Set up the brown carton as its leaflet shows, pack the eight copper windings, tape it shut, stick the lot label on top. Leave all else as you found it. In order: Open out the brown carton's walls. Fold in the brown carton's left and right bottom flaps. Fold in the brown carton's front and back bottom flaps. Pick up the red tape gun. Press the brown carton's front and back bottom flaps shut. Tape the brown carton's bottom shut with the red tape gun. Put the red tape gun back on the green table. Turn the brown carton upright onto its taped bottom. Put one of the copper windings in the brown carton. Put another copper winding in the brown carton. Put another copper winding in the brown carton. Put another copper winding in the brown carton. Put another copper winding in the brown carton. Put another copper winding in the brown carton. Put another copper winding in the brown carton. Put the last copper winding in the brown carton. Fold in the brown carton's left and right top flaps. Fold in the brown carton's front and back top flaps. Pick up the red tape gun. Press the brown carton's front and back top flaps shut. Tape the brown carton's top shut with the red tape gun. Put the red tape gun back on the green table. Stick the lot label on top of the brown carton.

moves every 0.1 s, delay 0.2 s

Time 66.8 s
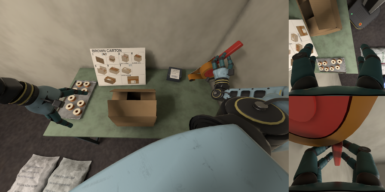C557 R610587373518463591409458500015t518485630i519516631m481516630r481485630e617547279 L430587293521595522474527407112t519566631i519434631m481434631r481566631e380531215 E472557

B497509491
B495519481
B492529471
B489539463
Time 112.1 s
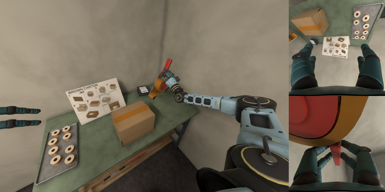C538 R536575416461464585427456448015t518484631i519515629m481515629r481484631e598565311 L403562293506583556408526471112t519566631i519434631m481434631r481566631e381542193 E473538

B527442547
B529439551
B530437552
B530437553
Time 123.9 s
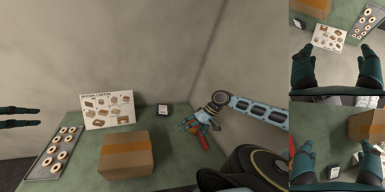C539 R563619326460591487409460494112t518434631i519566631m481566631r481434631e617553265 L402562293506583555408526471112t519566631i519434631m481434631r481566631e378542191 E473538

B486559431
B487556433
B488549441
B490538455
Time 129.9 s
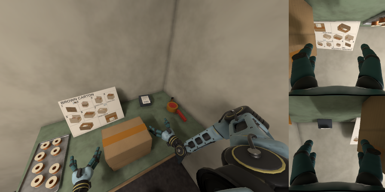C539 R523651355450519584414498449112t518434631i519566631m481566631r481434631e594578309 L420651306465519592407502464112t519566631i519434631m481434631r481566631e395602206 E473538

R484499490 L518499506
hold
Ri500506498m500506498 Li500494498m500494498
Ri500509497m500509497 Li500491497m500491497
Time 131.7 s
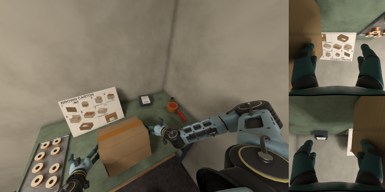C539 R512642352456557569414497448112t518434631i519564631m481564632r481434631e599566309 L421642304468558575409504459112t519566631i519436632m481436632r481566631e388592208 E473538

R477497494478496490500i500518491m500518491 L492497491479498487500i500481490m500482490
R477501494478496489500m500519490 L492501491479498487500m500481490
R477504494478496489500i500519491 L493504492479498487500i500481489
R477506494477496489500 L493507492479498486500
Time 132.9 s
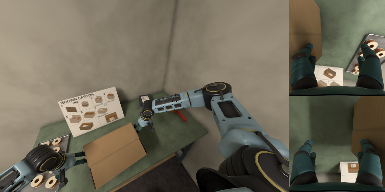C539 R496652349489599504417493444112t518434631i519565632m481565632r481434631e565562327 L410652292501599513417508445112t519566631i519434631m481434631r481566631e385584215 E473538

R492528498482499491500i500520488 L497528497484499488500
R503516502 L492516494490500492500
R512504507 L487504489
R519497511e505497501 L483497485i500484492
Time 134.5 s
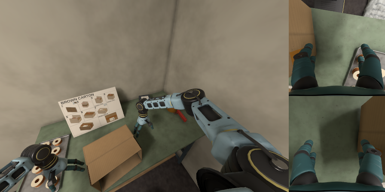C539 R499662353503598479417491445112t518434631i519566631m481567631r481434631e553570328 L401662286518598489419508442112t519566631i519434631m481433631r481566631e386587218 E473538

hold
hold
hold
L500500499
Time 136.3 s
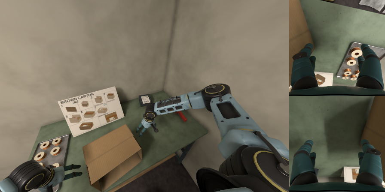C539 R504655352487598515418498442112t518434631i519566631m481567631r481434631e574562325 L401655280490598517419502442112t519566631i519434631m481434631r481566631e382580201 E473538

R504495495529501518500 L504494493527499521500
R504496494530501519500 L505496494527499521500
R503499495530501519500 L504499495528499522500
R501502495530500520500e505527489 L504503497528500521500
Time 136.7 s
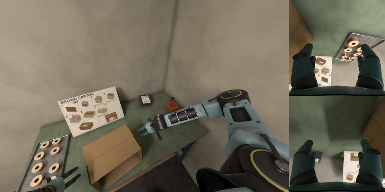C539 R506652351467581549418501443112t518434631i519566631m481567631r481434631e588567317 L402652277463580547420499440112t519566631i519434631m481434631r481566631e384580191 E473538

R498508496529499520500 L505508500529501521500
R495514496528496521500 L505515503529503520500
R491525495526492522500 L507526507529507518500e520538511
R487533494523489521500 L509533509528510515500
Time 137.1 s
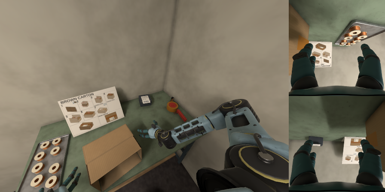C539 R505652351454555570417502444112t518434631i519566631m481567631r481434631e590574315 L403652277449555566420499439112t519566631i519434631m481434631r481566631e386586190 E473538

R489528493516490515500 L509528508520510510500
R493516495
R498506497503498503500
hold
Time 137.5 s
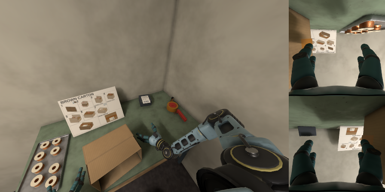C539 R501661349437522574424498435112t518434631i519566631m481567631r481434631e581588313 L406661280449520584415502448112t519566631i519434631m481434631r481566631e394599194 E473538

hold
hold
hold
hold
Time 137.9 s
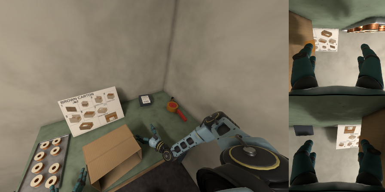C539 R501662349436519574424498435112t518434631i519566631m481567631r481434631e581589313 L406662280450519585414502449112t519566631i519434631m481434631r481566631e394599194 E473538

R500500501 L499500500
hold
L500500500
R500499500
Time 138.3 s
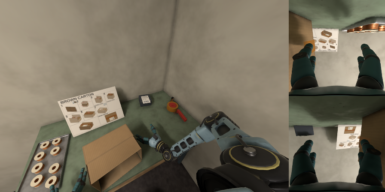C539 R501662349436520574424498435112t518434631i519566631m481567631r481434631e581589313 L406662281450519585414502449112t519566631i519434631m481434631r481566631e394599194 E473538

hold
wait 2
R493500494 L508500504
R486499488 L515500509
R480499484 L521499513
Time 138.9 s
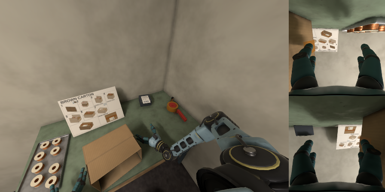C539 R501662350436520574424498435112t518434631i519566631m481567631r481434631e580589313 L406662281450519584414502449112t519566631i519434631m481434631r481566631e394600194 E473538

R480499483 L521499513
R486499488 L516499509
hold
Ri500505498
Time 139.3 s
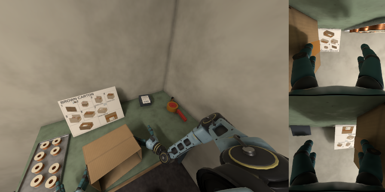C539 R495662345436520575424498435112t518434631i519564632m481564632r481434631e577592313 L412662285449519584414502448112t519566631i519436632m481436632r481566631e397603197 E473538

R497500497i500508497m500508497 Li500492497m500492497
R497500498i500510496m500510497 L502500502i500490496m500491496
Ri500512496m500511496 Li500489496m500489496
Ri500513495m500513495 Li500488495m500488495
Ri500514494m500514494 Li500486495m500487495
R496495498497499497500i500515494m500515494e501493504 L501495501496500498500i500485494m500486494
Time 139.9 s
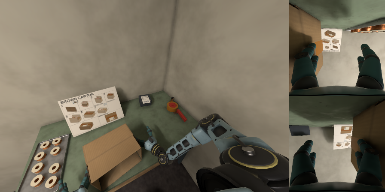C539 R494662345436519575424498435109t518434631i519559634m481560633r481434631e577592313 L412662286450519584414502448110t519566631i519441633m481440633r481566631e397604198 E473538

R495486498491499493500i500516493m500516494e508481508 L500486500490500493500i500484494m500485494
R491479498485499489500i500517493m500517493 L497479499485499489500i500484493m500484493
R485477497481498487500i500517492 L494477496482499486500i500483493m500484493
R481479496480497486500i500517492m500517492 L491478495481499486500i500484492m500484492
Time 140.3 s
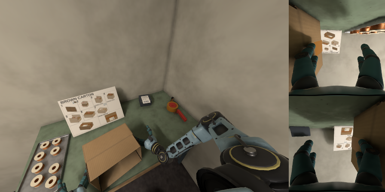C539 R494659345438529573423498436112t518434631i519562632m481562633r481434631e579587314 L412659285450529582415502447112t519566631i519438633m481438633r481566631e394600195 E473538

R478481496480496486500i500517492 L490481495481499485500i500483492m500484492
R477484496479496486500i500517492m500517492 L489484496481498485500i500483491m500484492
R476487496479496486500m500517491 L489487495481498484500m500484492
R476489496479496486500i500517492e475471520 L489489495481498484500m500483492
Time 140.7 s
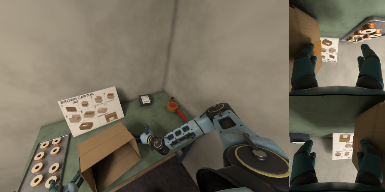C539 R488654345444555563424497435112t518434631i519564632m481564632r481434631e580578319 L407653283455554571417504445112t519566631i519436632m481436631r481566631e387589192 E473538

R476491496479496486500 L490491495482499484500i500483491
R477493496480496486500i500517491m500517491 L490493496482498484500
R476496496480496485500 L490496496482498483500m500483492
R476498496480497485500 L490498497481498483500i500483492
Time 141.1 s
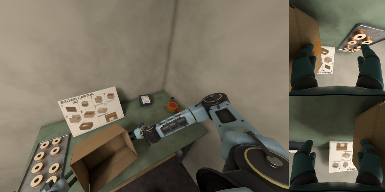C539 R482652345454576546425495434112t518434631i519565632m481565631r481434631e572569325 L402652280464575555419505441112t519566631i519435631m481435631r481566631e384580191 E473538

R476500496480497485500 L490501497481498483500i500483492m500483492
R476502497480497485500m500517491 L490503497482498483500
R476505497480497485500i500517491 L490505497482498482500
R475507497480497485500 L491508497483498482500
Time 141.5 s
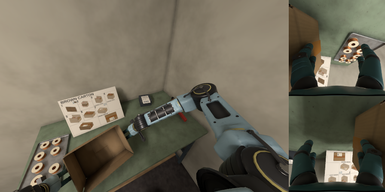C539 R476653345468591526426494433112t518434631i519565631m481565631r481434631e558562329 L398653277478591536423506437112t519566631i519434631m481434631r481566631e382575192 E473538

R475510496480497485500m500517491 L491510497483498482500
R475512496481497485500i500517492 L491512498483498483500
R476515496481498485500 L491515498483498483500e500509525
R479518496481498485500m500517492 L493518499483498483500
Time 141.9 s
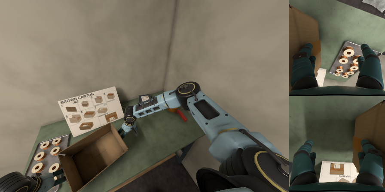C539 R470657345486599505427493432112t518434631i519566631m481566631r481434631e542564328 L393657275496599515426507433112t519566631i519433631m481433631r481566631e382576196 E473538

R484522496481499485500 L496522501483499483500
R492520497484499488500i500517491 L497519499486499485500i500485492m500485492
R503512501 L494510494491500490500
R512503507 L489501488
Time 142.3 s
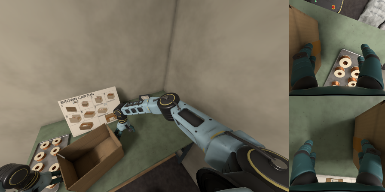C539 R465664345505599484427493432112t518434631i519567631m481567631r481434631e523575320 L391664273515599496429508430112t519566631i519433631m481434631r481566631e383580204 E473538

R519497513499500500500m500513493 L486496483i500487493
R520485514501500501500i500507496m500507496 L486489483i500492496m500492496
R516463512503501503500i500493504m500493504e529471521 L489478487502500502500i500506503m500506503
R511441507505500504500i500487507m500487506 L493467493503500503500i500512506m500512506
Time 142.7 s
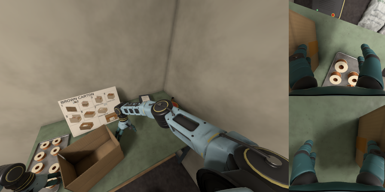C539 R469664348507598480427491433112t518434631i519581623m481581624r481434631e523577320 L386664269519598492429509430112t519566631i519420624m481420624r481566631e382579203 E473538

R509428504506500505500i500486507m500486506 L497460496503500503500i500513506m500513506
R512423501506501506500m500491504 L499458497503500503500i500509504m500509504
R516423500506502506500m500495502e545454510 L500457497503500503500e498488492
R524426499507503506500e549456505 L500457497504500503500e498481486
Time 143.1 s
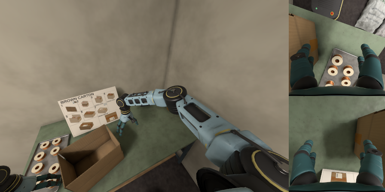C539 R472643351501599487427492432112t518434631i519569630m481568630r481434631e537561327 L384652267516599496429509431112t519566631i519432630m481432630r481566631e381573196 E473538

R533431498507504506500e554459500 L500458497504500504500
R542436496508506506500 L500458497504500504500
R550441494508508506500 L502458497503500504500
R555444492508509505500 L504458497503500505500
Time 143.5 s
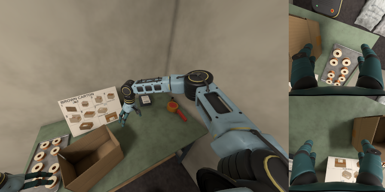C539 R481620351493600497425493435112t518434631i519567631m481566631r481434631e556547329 L383638266511599501428508431112t519566631i519433631m481434631r481566631e381567191 E473538

R557447492508509505500 L506457497504500506500
R558448492508509505500 L508459497504500508500
R558448492508509505500 L511460498504500509500
R558448492508509504500 L514463498504500510500
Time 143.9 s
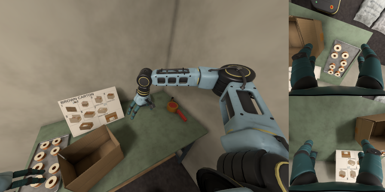C539 R496604349487599507420493441112t518434631i519567631m481566631r481434631e574543324 L384626266506600504428507431112t519566631i519433631m481434631r481566631e381563188 E473538

R558449491508509504500 L515465498504499510500
R549456492506508504500 L513471498503499509500
R532472495504506502500 L509482498502500506500
L504492499
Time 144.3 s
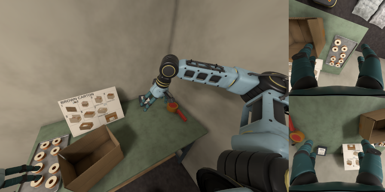C539 R517584347481596519414493450112t518434631i519567631m481566631r481434631e598545310 L388612266492599510428501431112t519566631i519433631m481434631r481566631e381559184 E473538

R503497500500501499500
hold
hold
hold
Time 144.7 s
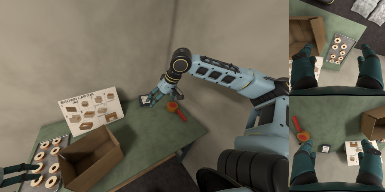C539 R520581347481596521413494452112t518434631i519567631m481566631r481434631e600546308 L389610266490599510427500431112t519566631i519433631m481434631r481566631e381559185 E473538

hold
R503499497 L502499498
R503498497 L503499498
hold
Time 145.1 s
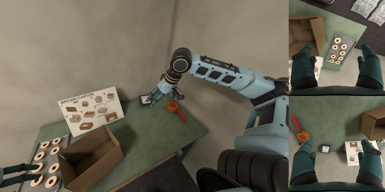C539 R521581347482596521413494452112t518434631i519567631m481566631r481434631e600546308 L389610266490599510427500431112t519566631i519433631m481434631r481566631e381558184 E473538

hold
hold
E502500
E516504
E544512
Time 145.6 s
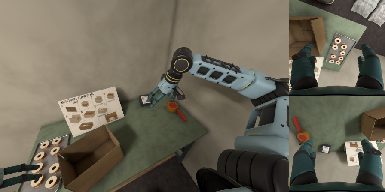C539 R521581346482596521413494452112t518434631i519567631m481566631r481434631e601546307 L390610265490599510427500431112t519566631i519433631m481434631r481566631e381558184 E473538

E579523
E612532
E634538
E642540
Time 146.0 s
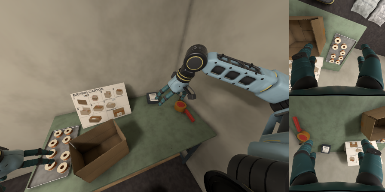C542 R543580340486596524405494470112t518434631i519567631m481566631r481434631e614545287 L399609287492599512415500447112t519566631i519433631m481434631r481566631e375557209 E484542

E635539
E614533
E582523
hold
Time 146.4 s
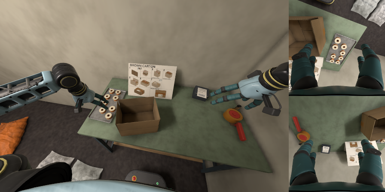C551 R597577301501596528404494526112t518434631i519567631m481566631r481434631e627542218 L446606335500599514400500501112t519566631i519433631m481434631r481566631e383554283 E517551

hold
hold
hold
hold
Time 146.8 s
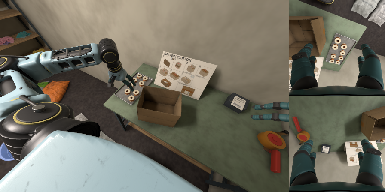C554 R609576280507596527411494546112t518434631i519567631m481566631r481434631e621541193 L469605345503599514403500522112t519566631i519433631m481434631r481566631e397553307 E529554

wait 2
B501502498
B503510489
B506523477
B509536464
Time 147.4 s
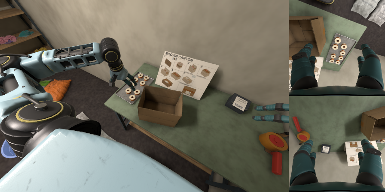C555 R609576280507596527412494546112t518434631i519567631m481566631r481434631e619541192 L470605345503599514403500523112t519566631i519433631m481434631r481566631e397553310 E529554

B512545454
B515553446
B517558442
B518559440
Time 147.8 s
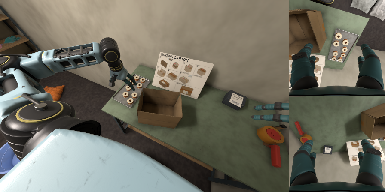C554 R609576280507596527412493546112t518434631i519567631m481566631r481434631e619541194 L469604346503599514403500523112t519566631i519433631m481434631r481566631e396553309 E529555

B517556441
B515552446
B512545454
B510534465
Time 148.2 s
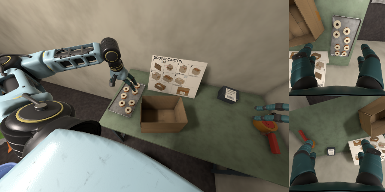C555 R610576280507596527412494546112t518434631i519567631m481566631r481434631e619541191 L470605345503599514403500523112t519566631i519433631m481434631r481566631e398553311 E529554

B506522477
hold
hold
hold
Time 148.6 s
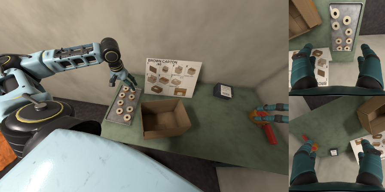C555 R610575279508596527412494546112t518434631i519567631m481566631r481434631e622541190 L470605345503599514403500523112t519566631i519433631m481434631r481566631e399553307 E529554

hold
hold
hold
hold
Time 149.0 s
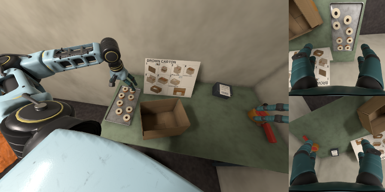C554 R609576280507596527412493546112t518434631i519567631m481566631r481434631e620541193 L469604345503599514403500523112t519566631i519433631m481434631r481566631e396553309 E529554

hold
hold
hold
R500502498 L500502498
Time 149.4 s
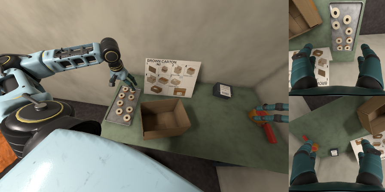C555 R609576279507596527412494546112t518434631i519567631m481566631r481434631e621541192 L470605345503599514403500523112t519566631i519433631m481434631r481566631e398553307 E529554

R499509499e500509501 L499509499e501510501
R499517500e500518501 L499518500e501519501
R499524500e500525501 L499524500e501526501
R500524499e500525501 L500524499e501526501
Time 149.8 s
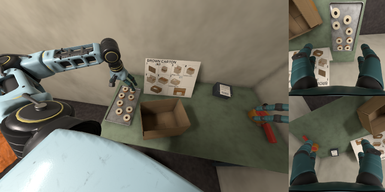C555 R609576280507596527412494546112t518434631i519567631m481566631r481434631e620541192 L470605345503599514403500523112t519566631i519433631m481434631r481566631e397553308 E529554

R500519499e500520501 L500519499e500521501
hold
hold
hold
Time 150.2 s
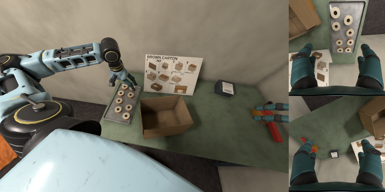C555 R609575280507596527412494546112t518434631i519567631m481566631r481434631e620541192 L470604345503599514403500523112t519566631i519433631m481434631r481566631e397553308 E529555

hold
L484513507497487500500t500491500i500509500m500509500r500492500
L469526515494475500500t500488500i500513500m500513500r500488500
R499500499 L457539522491465499500t500489500i500512500m500512500r500488500
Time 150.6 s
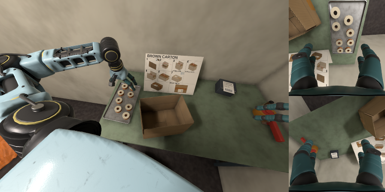C555 R609575280507596527412494546112t518434631i519567631m481566631r481434631e620541192 L469605346503599513402500521112t519565631i519435631m481435631r481565631e397553308 E529554

L454546524491463499500t500489500i500512500m500511500r500489500
L459557521492466499500t500489500i500512500m500512500r500489500
L466567517494472500500t500489500i500512500m500512500r500489500
L478575510497482501500t500490500i500511500m500511500r500489500
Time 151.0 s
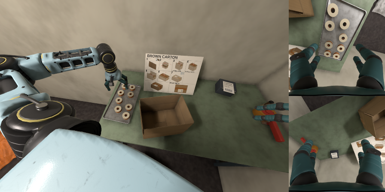C555 R609575280507596527412494546112t518434631i519567631m481566631r481434631e621541192 L455620353501600503402501480084t519549632i519450631m481449631r481551631e395552305 E529554

L487578505499490501500t500497500i500506500m500505500r500495500
L495573501t500486499i500521498m500521498r500479498
R500500498 L498564499t500497500i500505500m500505500r500495500
L500542498t500485498i500521497m500522497r500479497
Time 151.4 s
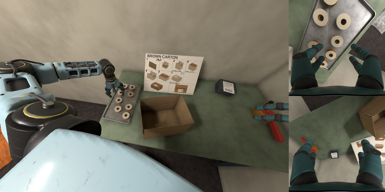C555 R609575280507596527412494546112t518434631i519567631m481566631r481434631e620541192 L449645356500600499407499464063t519540631i519461631m481461631r481540631e398559308 E529554

L500521498t500504500i500493500m500493500r500506500
Lr500507500
hold
hold
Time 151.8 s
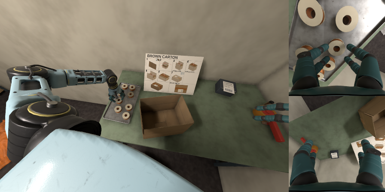C555 R609575279507596527412494546112t518434631i519567631m481566631r481434631e620541192 L449656356500600500407499464046t519533631i519471630m481471631r481530631e401563310 E529554

hold
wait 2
L501500500
hold
hold
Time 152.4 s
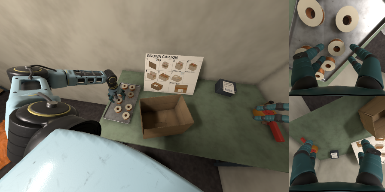C555 R609575280507596527412494546112t518434631i519567631m481566631r481434631e620541192 L449656356500600500407500464061t519539631i519462631m481461631r481538631e401563310 E529554

L500500500
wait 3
L500506499t500495500i500505500m500505500r500495500
L500514498
L500520498t500495500m500505500r500495500
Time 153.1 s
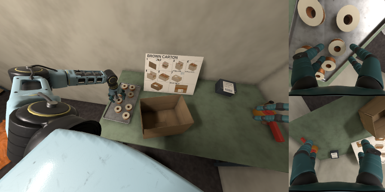C555 R609575280507596527412494546112t518434631i519567631m481566631r481434631e620541192 L449656356500600500407500464061t519539631i519462631m481461631r481539631e401564310 E529554

L500521498t500495500i500505500m500505500r500495500
L500515498t500495500i500505500m500505500r500495500
Lt500495500i500505500m500505500r500495500
Lt500495500i500505500m500505500r500495500
